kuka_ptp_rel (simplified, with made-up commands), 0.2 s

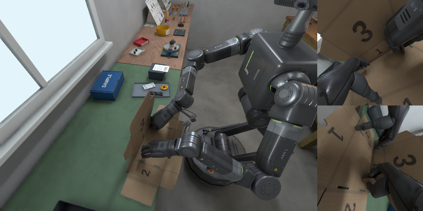R joints 75 -9 -93 72 29 -62 27, 524 190 831, 43 -24 -87, 53 85 3, 0, tips 15 42 121, 24 55 124, 9 53 122, -10 43 56, -22 41 51. L joints 17 40 -1 109 40 -72 7, 500 346 841, 13 -2 -99, -98 12 -13, 96, tips 15 12 123, 21 -104 125, 4 -106 125, -13 -107 122, -27 -101 104. Torso joints 263. Base. Camera 457 626 1489, 8 -66 -74, -99 -12 0

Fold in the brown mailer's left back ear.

L: PTP_REL {A1 2.77, A2 4.53, A3 2.29, A4 -7.74, A5 11.22, A6 -1.23, A7 -8.50}
